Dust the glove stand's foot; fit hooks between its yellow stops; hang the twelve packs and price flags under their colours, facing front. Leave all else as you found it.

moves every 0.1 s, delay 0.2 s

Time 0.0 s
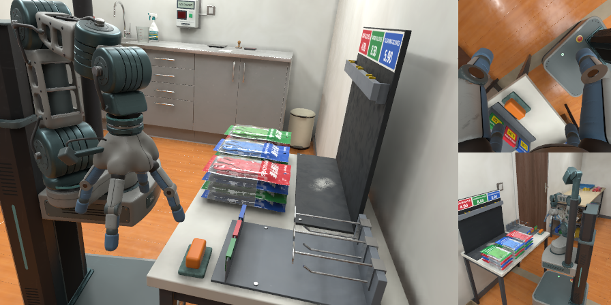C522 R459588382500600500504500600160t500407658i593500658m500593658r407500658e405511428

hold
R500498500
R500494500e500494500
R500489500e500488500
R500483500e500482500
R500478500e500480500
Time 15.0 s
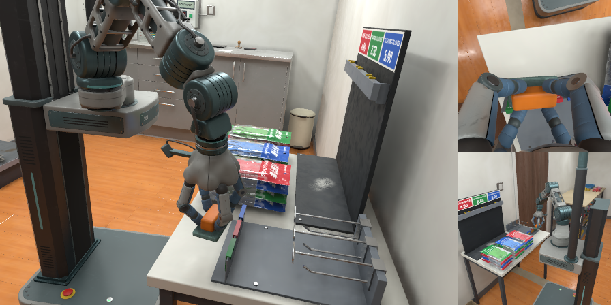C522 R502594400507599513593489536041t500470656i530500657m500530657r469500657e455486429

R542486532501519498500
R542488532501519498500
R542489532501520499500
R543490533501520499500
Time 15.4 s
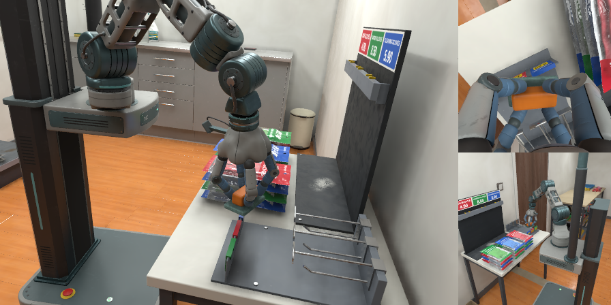C522 R519588413512599511599487509041t500470656i530500657m500530657r469500657e462482438

R543492533501519498500
R542494532501519498500e520502519
R542496532501520498500
R542497533501520499500
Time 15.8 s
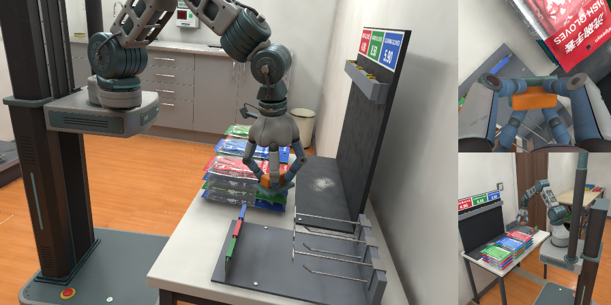C522 R537584427517598509597485481041t500470656i530500657m500530657r469500657e471481447

R542499534501519499500
R542502534501519498500
R542505534501520498500
R542508534500520498500
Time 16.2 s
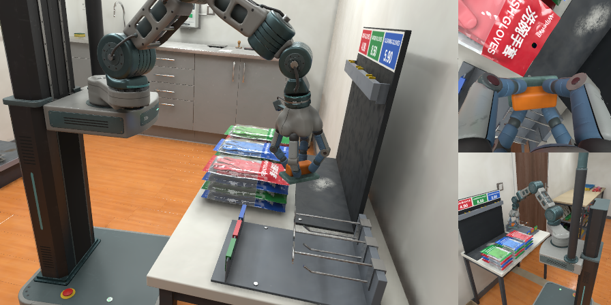C522 R554584442520598505588484454041t500470656i530500657m500530657r469500657e482483457

R540514533500519499500
R537520531501519499500
R532525527501518498500
R525528521500516498500
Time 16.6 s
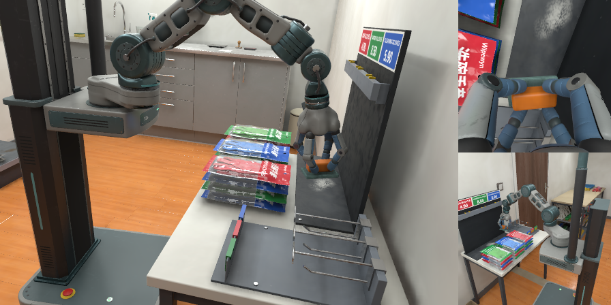C522 R570590456522598500571484431041t500470656i530500657m500530657r469500657e495490468

R516528514500513498500
R508525507500510499500
R503518503500507499500
hold
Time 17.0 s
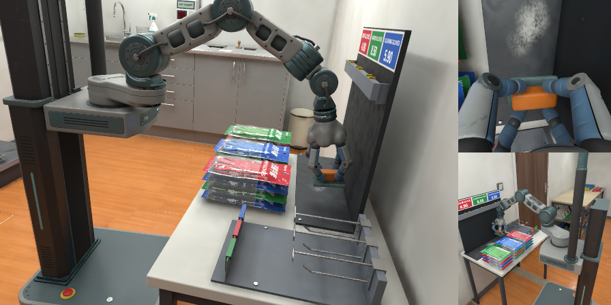C522 R578601463523597496556483419041t500470656i530500657m500530657r469500657e503499474

hold
hold
R500500500
R500502501
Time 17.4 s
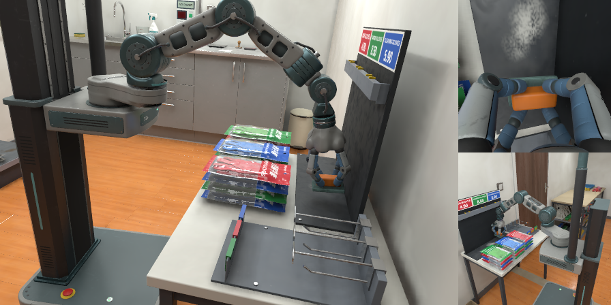C522 R578603463524597495553483417041t500470656i530500657m500530657r469500657e503499474

R501509503501500503500
R502517504502501505500
R504520505503501506500
R503517506502500505500
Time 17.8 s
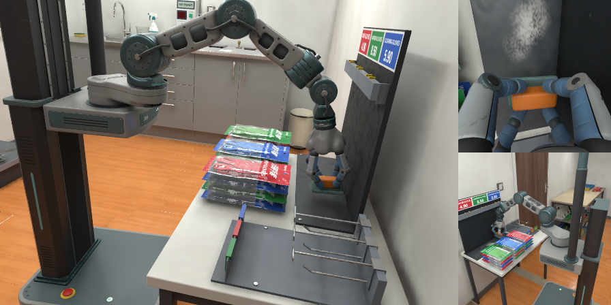C522 R579607464520598496553486417041t500470656i530500657m500530657r469500657e506503475

R502514505501500504500
R502512505501500503500
R501507503
hold
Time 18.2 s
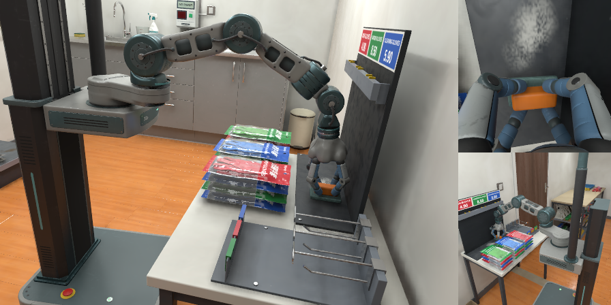C522 R579613466513599499554492416041t500470656i530500657m500530657r470500657e510511476

hold
R500502502
R503503512
R505503524
R507503535
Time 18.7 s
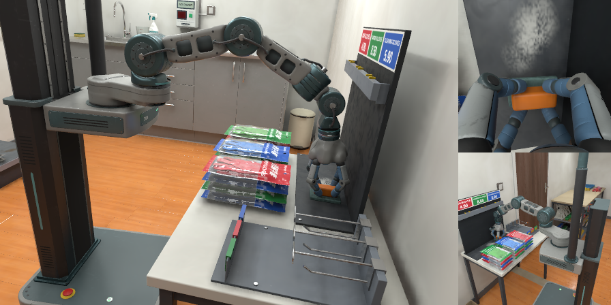C522 R580613467514599498553491416041t500470656i530500657m500530657r470500657e510511477

R508503540
R509504542
R509504542t500517493m499471485
R509504542
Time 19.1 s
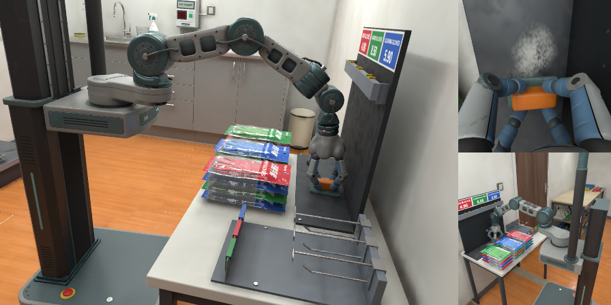C522 R582613480514599498554491416041t500470656i530500657m500530657r470500657e512512487

R509504542
R508504542
R508504541
R508504538
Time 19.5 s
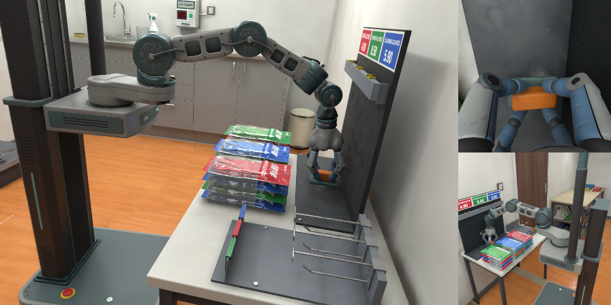C522 R586613497514599498554491416041t500470657i530500657m500530657r470500657e514514497

R506504530
R501504509
R495504485
R491504468
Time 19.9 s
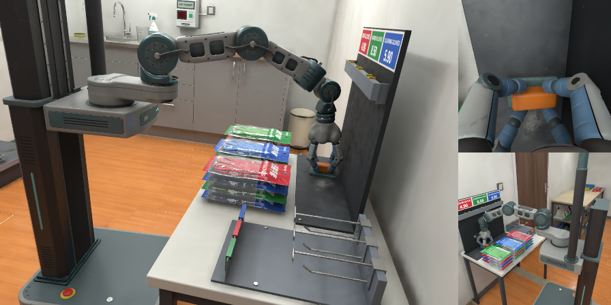C522 R589613510514599498554491416041t500470657i530500657m500530657r470500657e515517504

R490505460
R490505458
R489505457
R489505456
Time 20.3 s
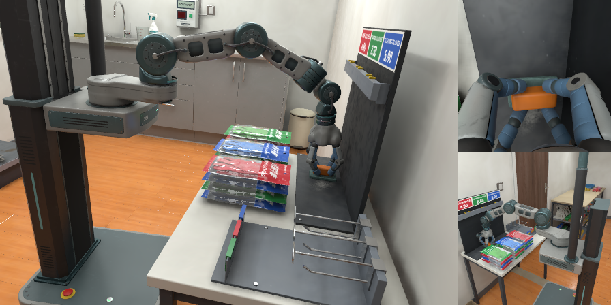C522 R586613499514599499554491416041t500470657i530500657m500530657r470500657e514514496

R489505457
R489505457
R489505458
R490505461
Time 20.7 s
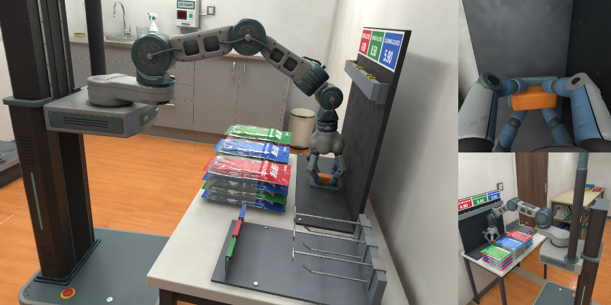C522 R583613482514599499554491417041t500470657i530500657m500530657r470500657e512511485

R491505467
R493505479
hold
hold
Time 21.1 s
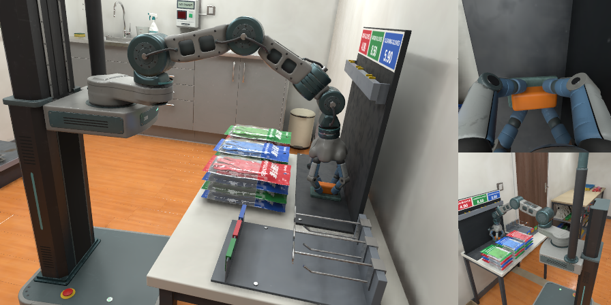C522 R580613468514599499554491416041t500470657i530500657m500530657r470500657e511511478

hold
R497498497500500499500
R496491495499500497500
R496481493499500494500
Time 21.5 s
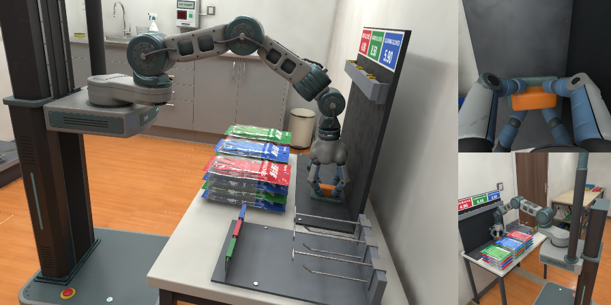C522 R580613467514599499554491416041t500470657i530500657m500530657r470500657e510510477

R495474493499500494500
R495471493499497495500i472499485m499471485r529499485
R494470493499493498500
R488468490499489500500
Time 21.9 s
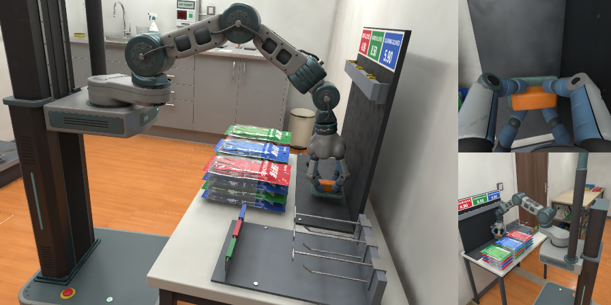C522 R578605464521598497554486417041t500470657i530500657m500530657r470500657e505499475

R480467485500485501500
R471470476500483501500
R464475471500482501500
R460481469499481502500
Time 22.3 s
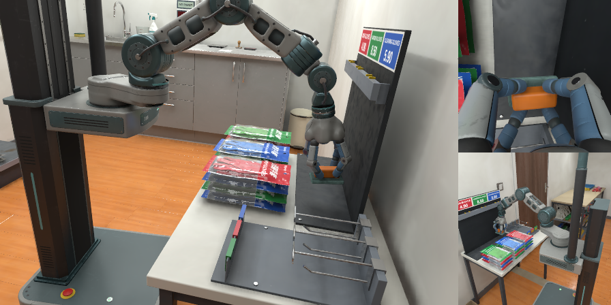C522 R572592459523597500567484428041t500470657i530500657m500530657r470500657e496489470

R458486469499481502500i472499485m499471485r529499485
R457490469500481502500i472499485m499471485r529499485
R455493468500481502500i472499485m499471485r529499485
R455496468499481502500i472499485m499471485r529499485
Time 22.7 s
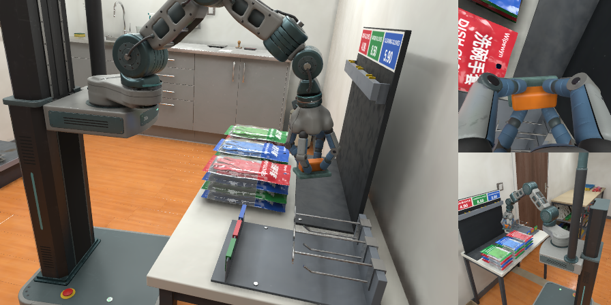C522 R556585446521598504584485449041t500470657i530500657m500530657r470500657e483481460

R455499468499481502500i472499485m499471485r529499485
R455502468500481502500i472499485m499471485r529499485
R455503467500481502500i472499485m499471485r529499485
R456505467499481501500i472499485m499471485r529499485e474501476
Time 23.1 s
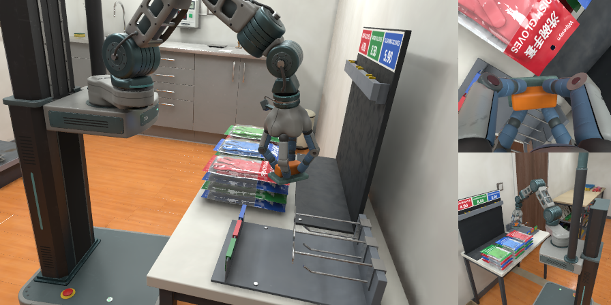C522 R538583432517598508596486474041t500470657i530500657m500530657r470500657e472478450

R457508468499481501500i472499485m499471485r529499485
R458511467499481502500i472499485m499471485r529499485
R459513467499481502500i472499485m499471485r529499485
R460516467499482502500i472499485m499471485r529499485
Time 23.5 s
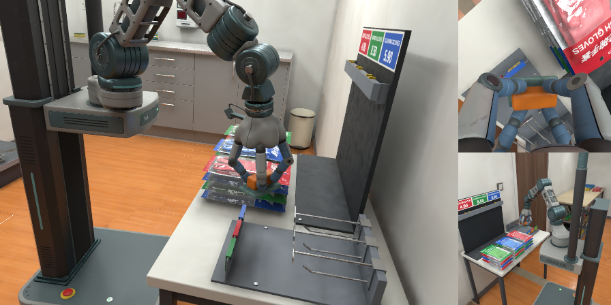C522 R519586418512599512599487501041t500470657i530500657m500530657r470500657e463479440

R460519466500482501500i472499485m499471485r529499485
R464523467500481501500i472499485m499471485r529499485
R467527468499481501500i472498485m499471485r529498485
R472531472498482501500i472498485m499471485r529498485
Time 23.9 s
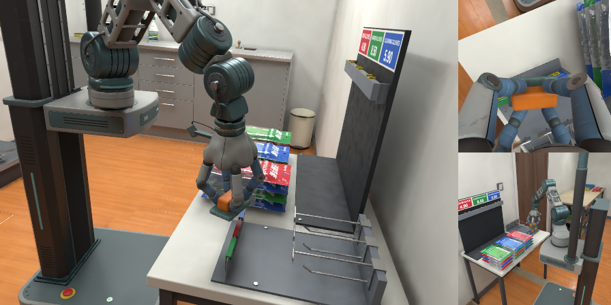C522 R503593403507599514595489528041t500470657i530500657m500530657r470500657e457484430

R477534476498484501500i472498485m499471485r529498485
R485533484499487501500i472498485m499471485r529498485
R491530490499490501500i472498485m499471485r529498485
R496523495499493501500i472498485m499471485r529498485
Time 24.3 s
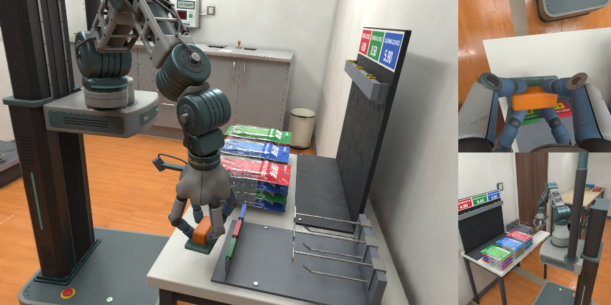C522 R492607392502599514586491551041t500470657i530500657m500530657r470500657e456494421

R498516498499496500500i472498485m499471485r529498485
R500508500499498500500i472498485m499471485r529498485
R500502500i472498485m499471485r529498485
Ri472498486m499472485r529498485
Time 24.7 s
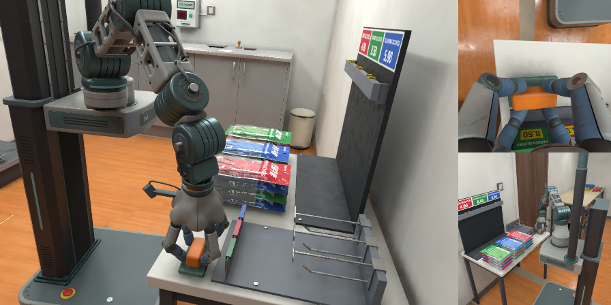C522 R491615390501599513581492559041t500470657i530500657m500530657r470500657e457499419

Ri472498486m499472485r529498485
Ri472498485m499472485r529498485
Rt500509497i485499494m499485494r515499494
R500500501t500499500i500500501m500500501r500500501
R500499501t500498500i502500500m500502500r498500500
R500498500t500496500i504500500m500504500r496500500
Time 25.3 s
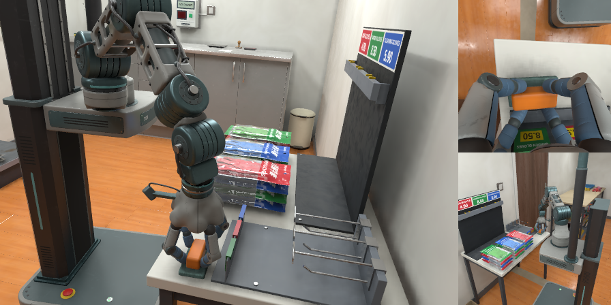C522 R491615390501599513580492559043t500469657i531500657m500531657r469500657e457499419

R501494500t500494500i507500500m500507500r493500500
R501487500t500493500i507500500m500508500r493500500
R500479501501501499500m500505500
R501474501501503498500t500498500i502500500m500502500r498500500
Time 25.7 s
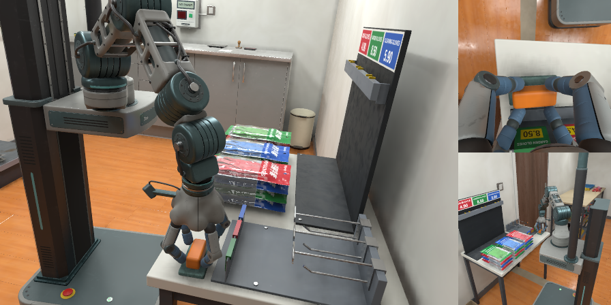C522 R491613390500599513581492559056t500462657i538500657m500538657r462500658e457497420

R504471500503507496500
R510471502505511494500
R517473503506514492500
R524475504506515490500
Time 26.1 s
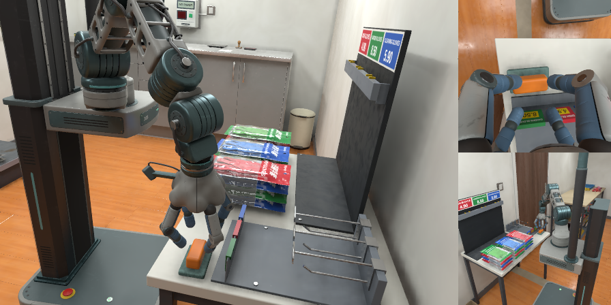C522 R493601390507598516585486550060t500460657i540500657m500540657r460500658e453491421

R528477505506516490500
R531479505507516490500
R533482507507516490500
R533484506506516489500
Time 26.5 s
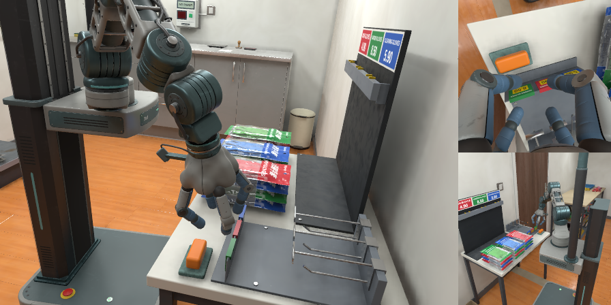C522 R504591393524595521591470528060t500460657i540500657m500540657r460500658e451488422

R534485507506516489500
R534487507507517490500
R535489507507516490500
R535490507506516490500
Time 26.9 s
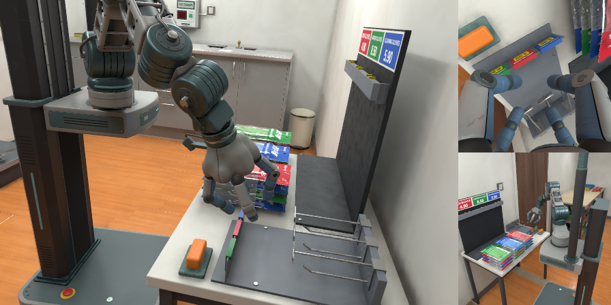C522 R519585396542588522590456503060t500460657i540500657m500540657r460500658e452487423

R535490507506516489500
R536491507506516489500e506500504
R536494507506516490500
R536495507506516490500
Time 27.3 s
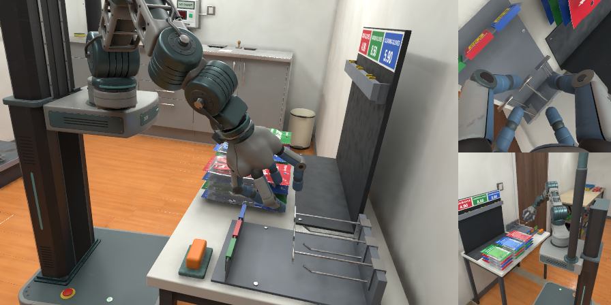C522 R534580399559579518580445478060t500460657i540500657m500540657r460500658e456487424

R537497508506517490500
R537499508506517490500
R537501508506516490500
R538503508505516490500
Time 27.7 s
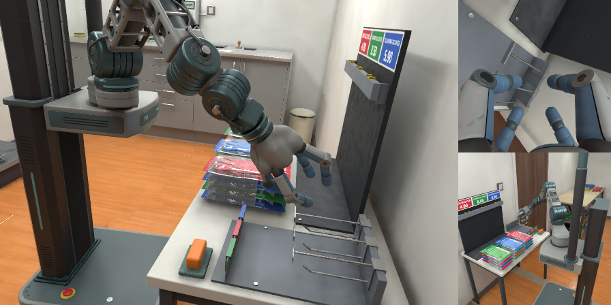C522 R550579403572568509564438455060t500460657i540500657m500540657r460500658e462488428

R537507508505517490500
R536511508506517490500
R532515507506516490500
R526519506505515491500
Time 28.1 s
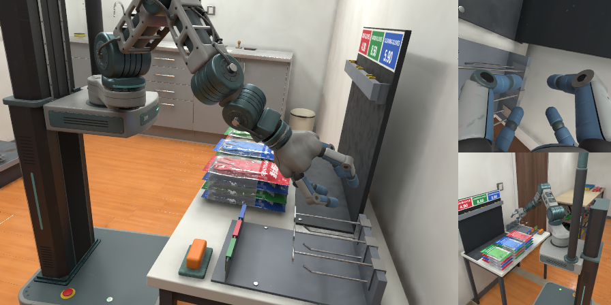C522 R566581406582557497543436436060t500460657i540500657m500540657r460500658e473492432

R519520504504513492500
R511521503503511494500
R505516501502507496500
R502508501
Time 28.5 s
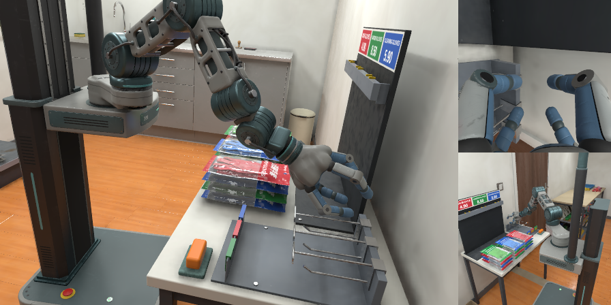C522 R574588408586549485522437425060t500460657i540500657m500540657r460500658e482499436

R500502499500501499500
hold
hold
R500510501t500505500i494500500m500495500r506500500
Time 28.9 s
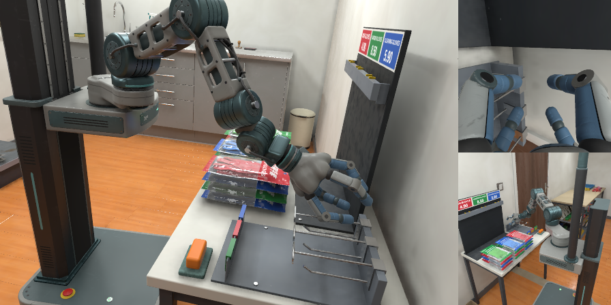C522 R575591408587547483519438424060t500460657i540500657m500540657r460500658e484501436

R500521501499501501500t500511500i488500500m500488500r512500500
R500523500t500511500i488500500r512500500
R500519500t500510500i489500500m500489500r511500500
R499515500t500504498i492500497m500493497r508500497
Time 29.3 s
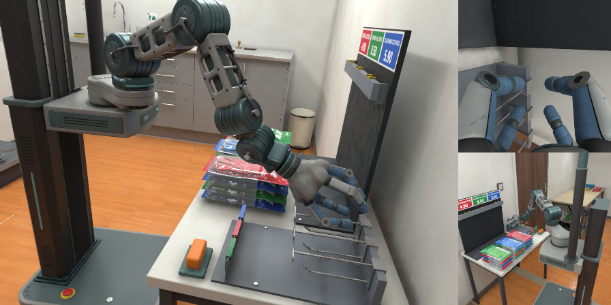C522 R575597408586547482519437424042t500470657i530500658m500531657r470500658e486506435

R499514500t500503500i497500500m500496500r503500500
R500508500t500504499i492500497m500492497r508500497
R500503500t500511496i483500492m500483493r518500492
Rt500501500i498500500m500498500r502500500
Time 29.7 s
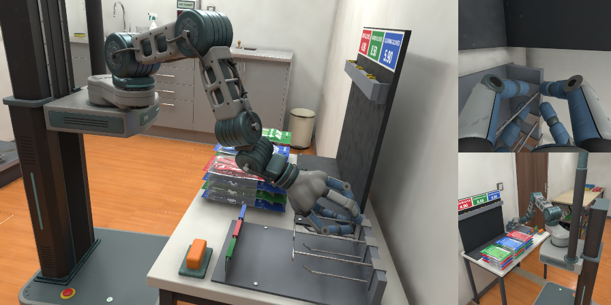C522 R575603408586547482519437424029t500476656i523500656m500523656r477500656e487510434

Rt500505498i492500497m500493497r508500497
Rt500495503i510500505m500510505r489500505
Ri509500504m500508504r491500504
Rt500499503i503500504m500503504r498500504
